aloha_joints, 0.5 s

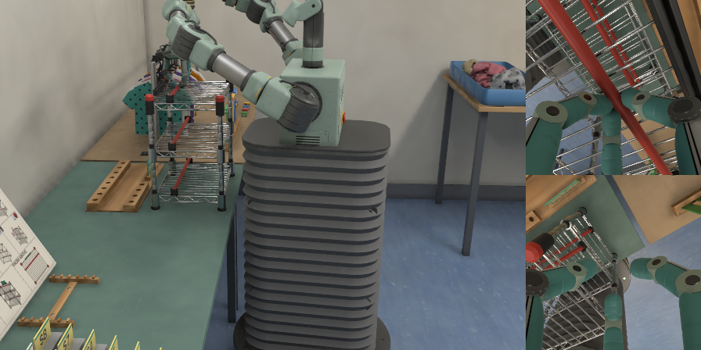R joints 137 41 -123 64 -109 133 -66, 520 -381 453, 0 0 -100, -82 -57 0, 36, tips 0 -26 147, 22 13 147, -23 13 147. L joints 117 -9 -89 60 -109 124 35, 475 -123 383, 0 0 -100, 99 12 0, 7, tips 0 17 146, 6 -6 143, -7 -6 143. Torso joints 278. Base. Camera -152 1899 850, 16 -92 -35, -99 -17 0
[2.036, -0.165, -1.556, 1.039, -1.900, 2.171, 0.607, 0.05, 0.000, 0.017, 0.146, 0.006, -0.006, 0.143, -0.007, -0.006, 0.143, 2.383, 0.708, -2.139, 1.121, -1.897, 2.316, -1.150, 0.25, 0.000, -0.026, 0.147, 0.022, 0.013, 0.147, -0.023, 0.013, 0.147, 0.278, 0.000, 0.000, 0.000]

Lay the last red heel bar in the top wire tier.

[2.039, -0.168, -1.558, 1.033, -1.897, 2.175, 0.600, 0.22, 0.000, 0.024, 0.147, 0.021, -0.012, 0.147, -0.020, -0.012, 0.147, 2.383, 0.708, -2.139, 1.121, -1.897, 2.316, -1.150, 0.25, 0.000, -0.026, 0.147, 0.023, 0.013, 0.147, -0.023, 0.013, 0.147, 0.278, 0.000, 0.000, 0.000]
